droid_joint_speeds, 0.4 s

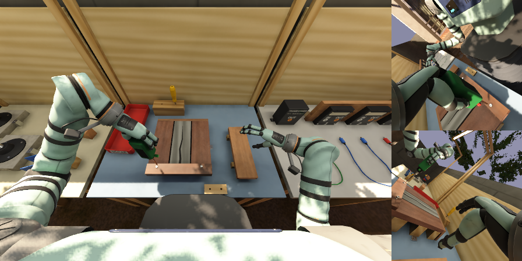R joints -4 14 19 125 113 -94 -25, 358 -210 1018, 34 54 -77, 41 65 64, 75, tips 13 -4 104, 18 83 105, 3 83 105. L joints 31 42 -7 133 145 -132 21, 289 162 1094, -2 0 -100, 18 98 0, 36, tips 13 -14 105, 17 -62 105, 3 -63 105. Torso joints 335. Base. Head 0 52. Camera 89 0 1455, 58 0 -81, 0 -100 0

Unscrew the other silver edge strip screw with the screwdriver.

[0.00, 0.00, 0.00, 0.00, 0.00, 0.00, 0.00, 0.07, 0.000, 0.000, 0.000, 0.000, 0.000, 0.000, 0.000, 0.000, 0.000, -0.13, -0.03, 0.00, 0.00, -0.08, -0.03, -0.09, 0.74, 0.000, 0.000, 0.000, 0.000, 0.000, 0.000, 0.000, 0.000, 0.000, 0.000, 0.000, 0.000, 0.000, 0.00, 0.00]
